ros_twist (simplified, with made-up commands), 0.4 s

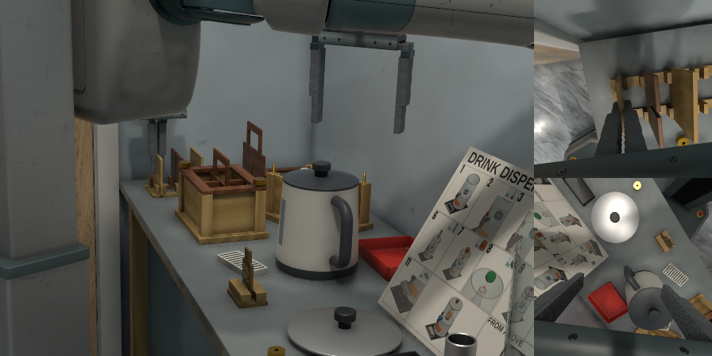R 406 -176 309, 0 0 -100, -35 94 0, 128. L 530 516 61, 0 0 -100, 91 -41 0, 5. Base. Camera -662 -1063 597, 67 69 -27, 72 -69 3

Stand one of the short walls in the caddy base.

right_twist: {linear: {x: 0.000, y: 0.000, z: 0.000}, angular: {x: 0.00, y: 0.00, z: 0.00}}
right_gripper: {position: 0.128}
left_twist: {linear: {x: -0.001, y: 0.000, z: 0.051}, angular: {x: 0.00, y: 0.00, z: 0.00}}
left_gripper: {position: 0.000}
cmd_vel: {linear: {x: 0.000, y: 0.000}, angular: {z: 0.000}}
